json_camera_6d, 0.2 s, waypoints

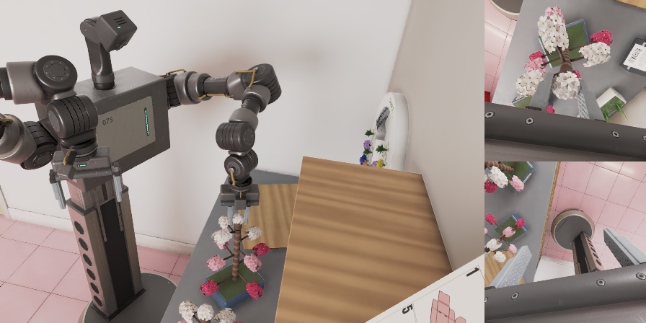R -342 85 847, -5 84 54, -96 11 -26, 110. L -12 178 1136, -5 84 54, 100 0 9, 36. Base. Camera 1086, 5 -84 -54
{"right": {"position": [-0.342, 0.085, 0.847], "rotation": [0.277, 0.533, -0.800, -0.960, 0.114, -0.257], "gripper": 0.110}, "left": {"position": [-0.012, 0.178, 1.136], "rotation": [-0.075, -0.545, 0.835, 0.996, -0.002, 0.089], "gripper": 0.036}, "base": [0.000, 0.000, 0.000]}

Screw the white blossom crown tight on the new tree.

{"right": {"position": [-0.342, 0.084, 0.847], "rotation": [0.277, 0.532, -0.800, -0.960, 0.114, -0.257], "gripper": 0.110}, "left": {"position": [-0.012, 0.178, 1.137], "rotation": [0.429, -0.475, 0.768, 0.902, 0.269, -0.337], "gripper": 0.032}, "base": [0.000, 0.000, 0.001]}
